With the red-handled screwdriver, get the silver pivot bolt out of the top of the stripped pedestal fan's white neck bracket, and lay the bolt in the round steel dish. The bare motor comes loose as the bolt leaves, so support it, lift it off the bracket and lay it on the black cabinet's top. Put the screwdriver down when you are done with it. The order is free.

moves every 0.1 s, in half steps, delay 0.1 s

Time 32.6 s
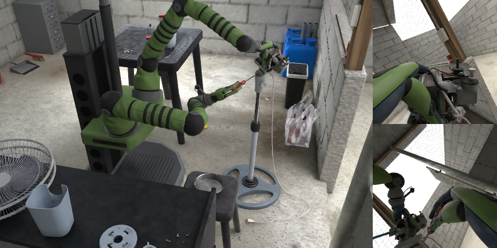C534 R557714655586469540534477409014t508531647i523553642m506565644e498719566 L603693676538588529436547440084t515508643i523405643m506414643e488624696

R503496505e494538499
R503498505e496528501
Re496520499
hold
R500498500i498493497
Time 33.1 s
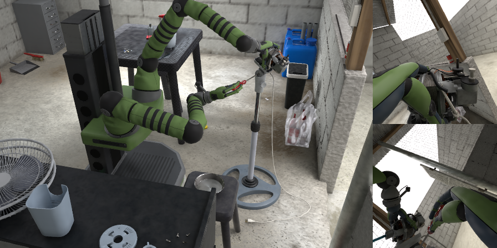C534 R558714656587470540535479409013t508531647i523553642m506565644e497725566 L603693676538588529436547440084t515508643i523405643m506414643e488625696

hold
hold
R498490502486498500500e494498485
R498484502476496500500e490494474
R500482502476496500500e490494474
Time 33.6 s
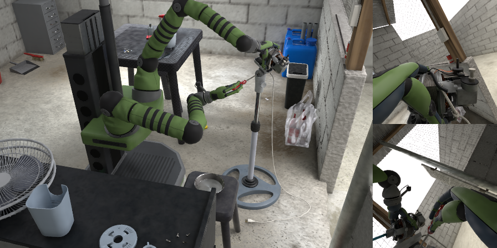C534 R558713656586473542536474410013t507531647i523553642m506565644e496725564 L603693676538588529436547440084t515508643i523405643m506414643e488624696

R501490504
hold
R504498503
hold
hold
